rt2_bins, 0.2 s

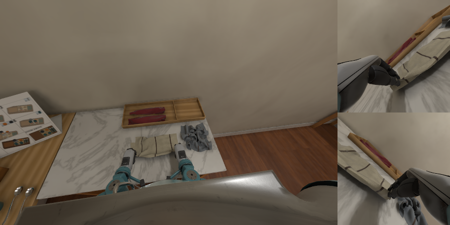R 314 -85 890, 39 0 -92, 92 -1 39, 0, tips 15 44 125, 22 53 126, 2 47 125. L 317 161 888, 39 -1 -92, -92 1 -39, 0, tips 15 -41 126, 22 -52 126, 6 -52 126. Base. Camera 96 -9 1543, 60 -8 -79, -13 -99 0

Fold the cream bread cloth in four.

0 126 128 124 128 126 128 255 128 128 128 128 128 128 128 128 128 125 128 125 128 126 128 255 128 128 128 128 128 128 128 128 128 128 128 128
